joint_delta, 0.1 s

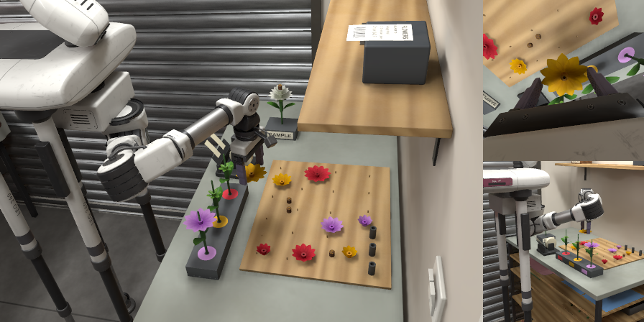R joints 67 108 -74 126 -66 91 -102, 601 4 197, 0 0 -100, -27 -96 0, 86. Torso joints 636. Base. Camera 910 -976 997, -26 76 -60, 96 25 -10

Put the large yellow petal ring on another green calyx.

R582497573547551534485497 B500500500
